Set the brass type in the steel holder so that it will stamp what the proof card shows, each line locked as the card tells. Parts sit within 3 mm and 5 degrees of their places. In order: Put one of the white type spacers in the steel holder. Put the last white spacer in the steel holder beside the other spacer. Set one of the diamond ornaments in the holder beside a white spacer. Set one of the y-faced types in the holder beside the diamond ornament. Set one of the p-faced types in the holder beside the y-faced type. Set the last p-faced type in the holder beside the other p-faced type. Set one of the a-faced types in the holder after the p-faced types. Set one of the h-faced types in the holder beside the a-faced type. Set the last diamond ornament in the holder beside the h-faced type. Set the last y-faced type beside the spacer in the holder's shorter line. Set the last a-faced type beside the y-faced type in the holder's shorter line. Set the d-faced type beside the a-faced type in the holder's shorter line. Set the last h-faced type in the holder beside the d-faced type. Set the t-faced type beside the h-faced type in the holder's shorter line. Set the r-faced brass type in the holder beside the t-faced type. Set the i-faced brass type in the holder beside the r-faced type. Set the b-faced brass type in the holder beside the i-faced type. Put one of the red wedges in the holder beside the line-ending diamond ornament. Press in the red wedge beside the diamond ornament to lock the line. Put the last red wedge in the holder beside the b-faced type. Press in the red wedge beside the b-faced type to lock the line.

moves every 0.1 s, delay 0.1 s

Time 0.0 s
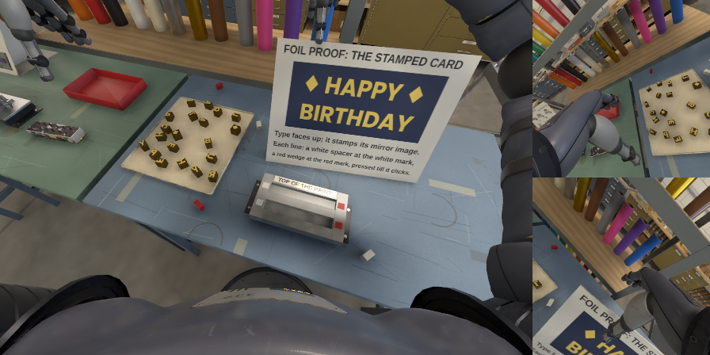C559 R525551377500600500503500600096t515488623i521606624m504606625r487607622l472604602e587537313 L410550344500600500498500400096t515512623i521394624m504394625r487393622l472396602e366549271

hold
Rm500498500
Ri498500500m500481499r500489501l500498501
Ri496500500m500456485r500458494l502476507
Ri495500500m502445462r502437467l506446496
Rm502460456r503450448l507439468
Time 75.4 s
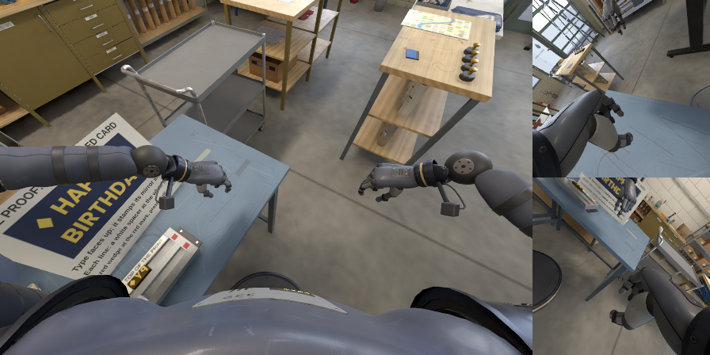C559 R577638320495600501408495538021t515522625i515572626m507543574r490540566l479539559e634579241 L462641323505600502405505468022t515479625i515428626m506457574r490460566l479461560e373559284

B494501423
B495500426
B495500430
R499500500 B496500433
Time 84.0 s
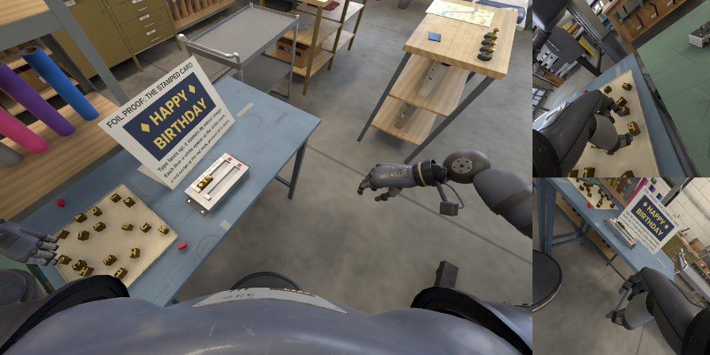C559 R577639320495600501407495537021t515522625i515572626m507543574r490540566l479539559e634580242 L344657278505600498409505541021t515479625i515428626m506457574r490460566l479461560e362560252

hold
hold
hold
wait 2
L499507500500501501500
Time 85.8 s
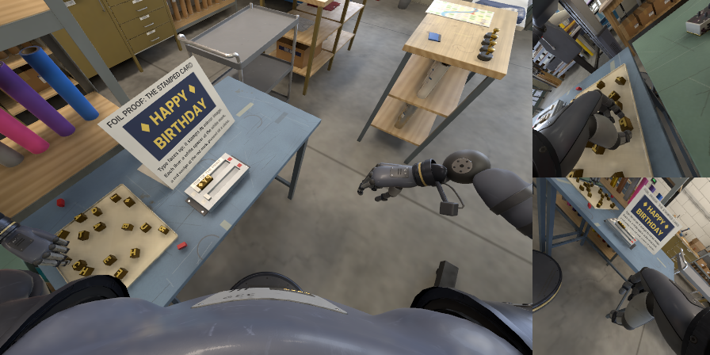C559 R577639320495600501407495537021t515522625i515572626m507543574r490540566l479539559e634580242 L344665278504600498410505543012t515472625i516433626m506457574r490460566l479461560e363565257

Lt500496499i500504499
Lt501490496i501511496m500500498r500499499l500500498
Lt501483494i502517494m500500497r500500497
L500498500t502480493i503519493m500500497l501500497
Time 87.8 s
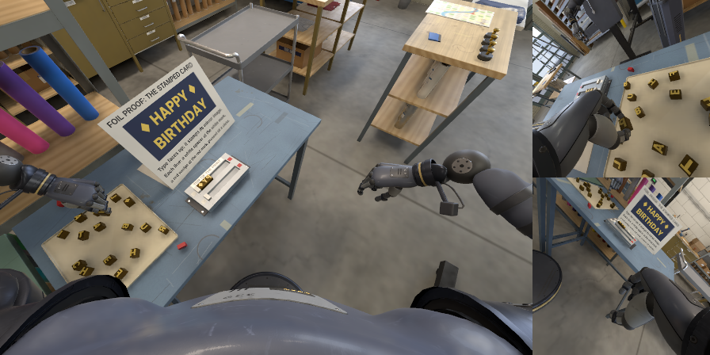C559 R577639320495600501407495537021t515522625i515572626m507543574r490540566l479539559e634580242 L376648313505600499400505496010t515470624i515436625m507455563r490457556l478458551e362558253

L533499527501476500500
L534499527501474500500
L534500526500472500500
L534500525500471500500
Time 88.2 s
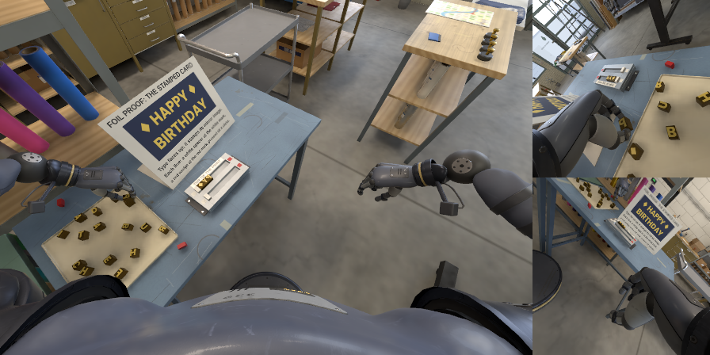C559 R577639320495600501407495537021t515522625i515572626m507543574r490540566l479539559e634580242 L391648326504600501409504459010t515470624i515436625m507455563r490457556l478458551e362558253

L531500521501472500500
L527500518501474500500
L524500515501477500500e500498507
L520499513501481500500
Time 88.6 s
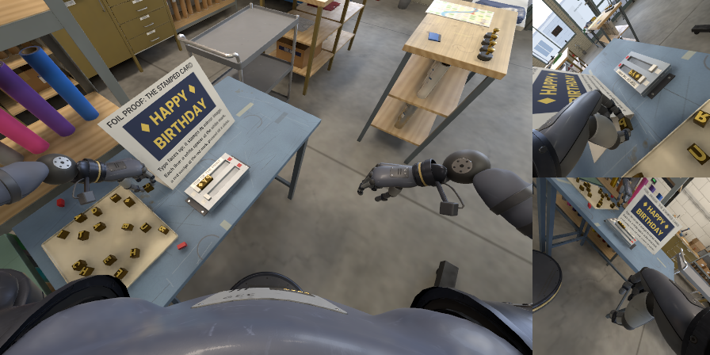C559 R577639320495600501407495537021t515522625i515572626m507543574r490540566l479539559e634580242 L402649334503600502431504428010t515470624i515436625m507455563r490457556l478458551e362558255

L516498511501484500500
L514500508500485500500
L515500508500485500500
L515499508500485500500
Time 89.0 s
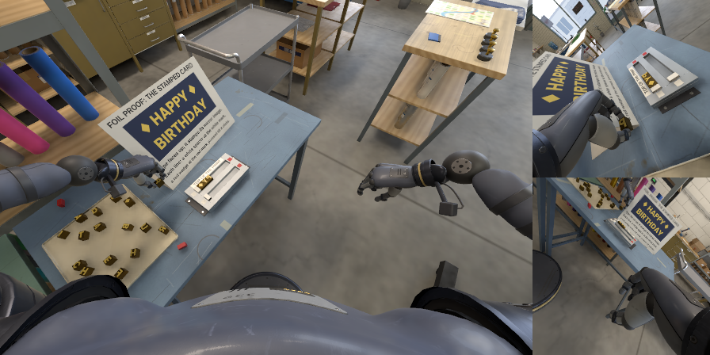C559 R577639320495600501407495537021t515522625i515572626m507543574r490540566l479539559e634580242 L409649338503600504449505414010t515470624i515436625m507455563r490457556l478458551e363558258

L515500509500484500500
L516500510500482500500
L517500510500481500500
L517499511501480500500
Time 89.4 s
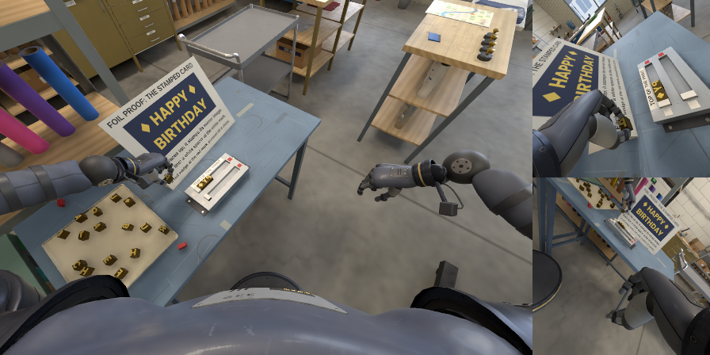C559 R577639320495600501407495537021t515522625i515572626m507543574r490540566l479539559e634580242 L416649342502600504471504404010t515470624i515436625m507455563r490457556l478458551e364562263

L521499513500475501500
L530499516500465500500
L538499520501456500500e531532552
L541499521501452501500e544535561
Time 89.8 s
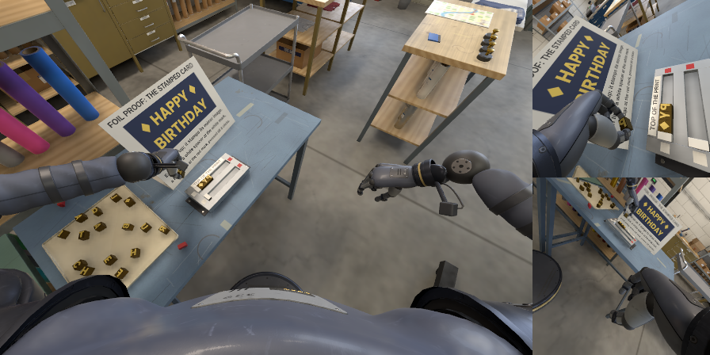C559 R577639320495600501407495537021t515522625i515572626m507543574r490540566l479539559e634580242 L428649349500600505520504402010t515470624i515436625m507455563r490457556l478458551e372572278

L540500519500452501500e554534560
L537504516499454500500e560532552
L530507511499462501500e555527539
L519509506499475501500e539519522
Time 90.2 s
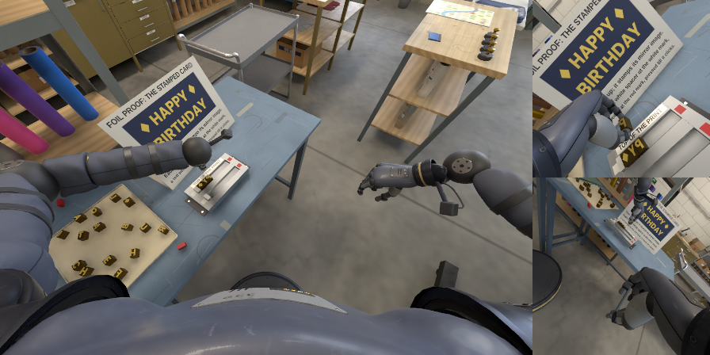C559 R577639320495600501407495537021t515522625i515572626m507543574r490540566l479539559e633579242 L443650356497600504575505434010t515470624i515436625m507455563r490457556l478458551e394585299

L508510502499487501500e521511510
L502508501
L500506500
hold
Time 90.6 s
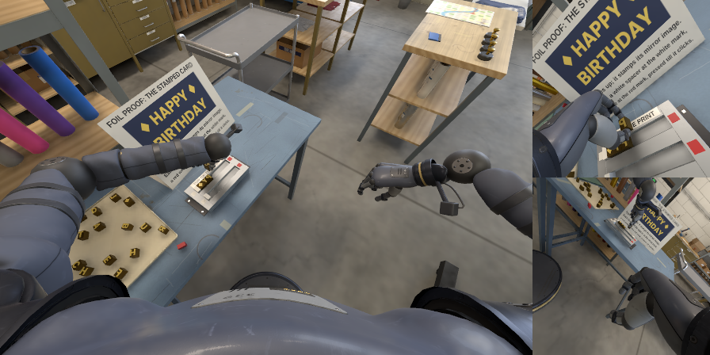C559 R577638320495600501407495537021t515522625i515572626m507543574r490540566l479539559e634579242 L445653357496600503582505444010t515470624i515436625m507455563r490457556l478458551e401588301

hold
hold
hold
hold
L504499495501501500500
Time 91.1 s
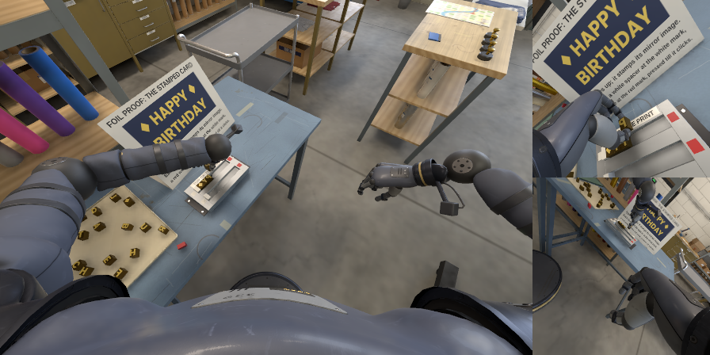C559 R577638320495600501407495537021t515522625i515572626m507543574r490540566l479539559e634579242 L445653357496600503582505443010t515470624i515436625m507455563r490457556l478458551e400589301

L508498491501502500500
L509500490500502500500
L507501492
L504501495500501500500
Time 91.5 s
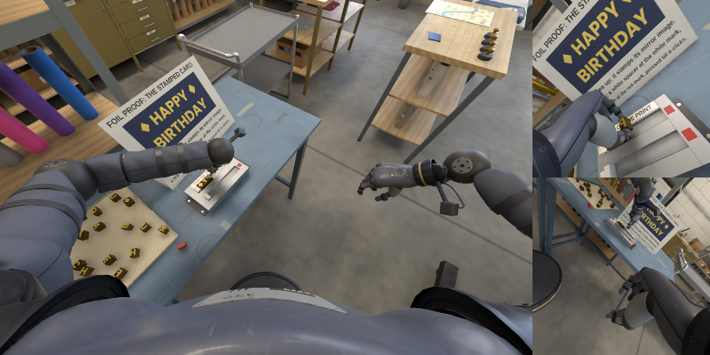C559 R577638320495600501407495537021t515522625i515572626m507543574r490540566l479539559e633579242 L449653353496600503581505441010t515470624i515436625m507455563r490457556l478458551e401590301

hold
L500500500
hold
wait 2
L500502500500499500500
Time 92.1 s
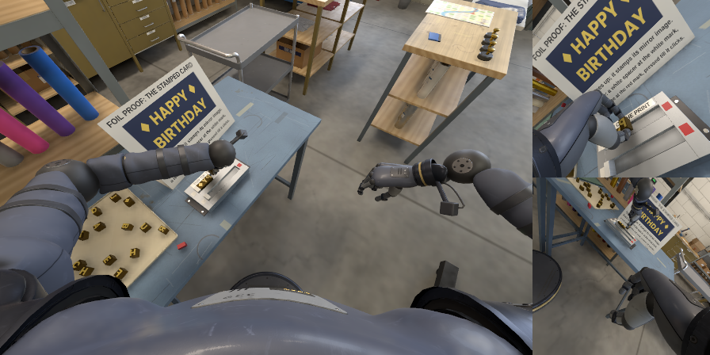C559 R577638320495600501407495537021t515522625i515572626m507543574r490540566l479539559e634579242 L449654353496600503581505441010t515470624i515436625m507455563r490457556l478458551e401590301

L501506501
L501508501500499500500t503481494
L501508500
L499507498
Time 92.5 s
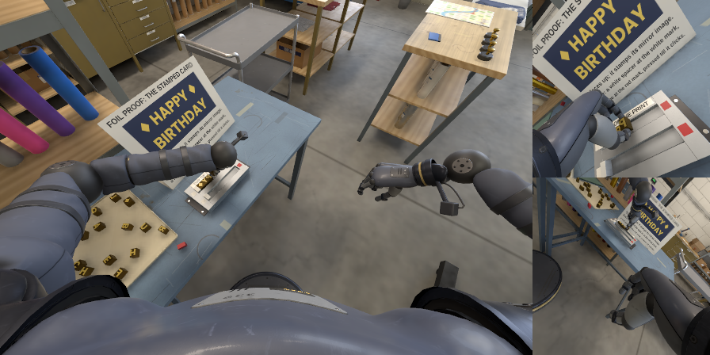C559 R577638320495600501407495537021t515522625i515572626m507543574r490540566l479539559e634579242 L450657353496600503581505442010t515470624i515436625m507455563r490457556l478458551e402591301

L498505497
L498504497
L499504498
L499503498
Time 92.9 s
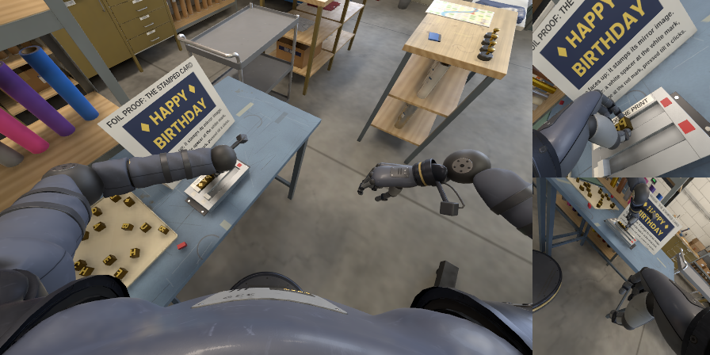C559 R577638320495600501407495537021t515522625i515572626m507543574r490540566l479539559e634579242 L449659352496600503581505442010t515470624i515436625m507455563r490457556l478458551e402592300

L499502498
hold
L500502499
hold
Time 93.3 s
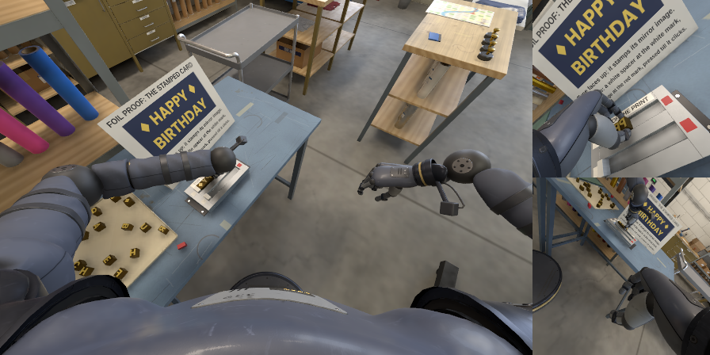C559 R577638320495600501407495537021t515522625i515572626m507543574r490540566l479539559e634579242 L449660352496600503581505442009t515470624i515436625m507455563r490457556l478458551e402593300

hold
Lt501486496i502514496
Lt501495499i501505499
Lt500501500i500499500
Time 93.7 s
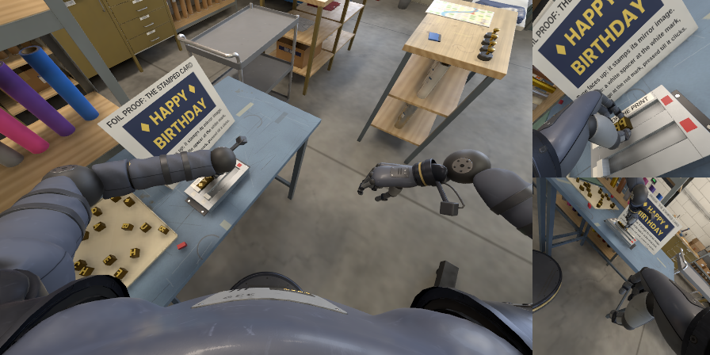C559 R577638320495600501407495537021t515522625i515572626m507543574r490540566l479539559e634579242 L449660352496600503581505442010t515470624i515435626m507455563r490457556l478458551e402593300

Lt500502500i500498500
Lt500504500i500498500
Lt500505500i500497499
Lt500509500i500495499m500501505r500502504l500502504
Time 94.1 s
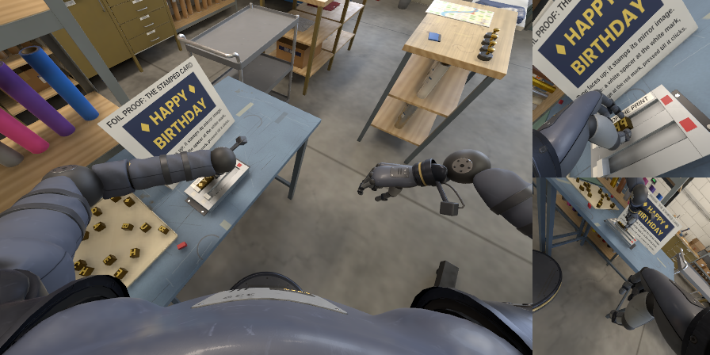C559 R577638320495600501407495537021t515522625i515572626m507543574r490540566l479539559e634579242 L449660352496600503581505442013t515472624i515432625m507455563r490457556l478458551e402593300

Lt500509501i500496500m500502507r500501503l500501503
L500501500t500508501m500501507r500502507l501502506
Lt499507501m499500506r500501504l501500503
Lr500500504l500500503
